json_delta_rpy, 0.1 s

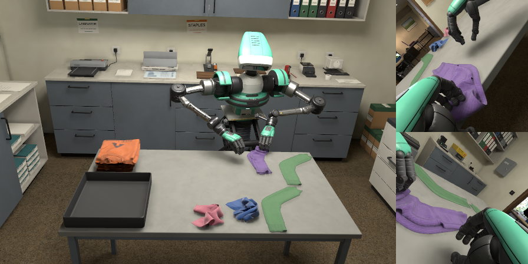R 491 -220 55, 28 25 -93, 68 63 38, 21, tips 15 29 124, 21 65 125, 4 65 125, -13 65 122, -28 68 110. L 402 -27 18, 15 -12 -98, -76 62 -19, 46, tips 15 -18 124, 21 -80 125, 4 -79 125, -13 -77 121, -27 -78 110. Base. Camera 2092 -903 1012, -87 23 -44, 25 97 3

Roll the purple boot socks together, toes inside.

{"right": {"grip": 0.22}, "left": {"position": {"x": -0.2, "y": 0.4, "z": -1.2}, "rotation": {"roll": -1.9, "pitch": -2.2, "yaw": 0.0}, "grip": 0.45, "thumb": {"thumb_x": -0.1, "thumb_y": -4.2, "thumb_z": -1.0}, "ring": {"ring_x": 0.0, "ring_y": 2.3, "ring_z": -0.1}, "little": {"little_x": 0.0, "little_y": 2.2, "little_z": 0.0}}}
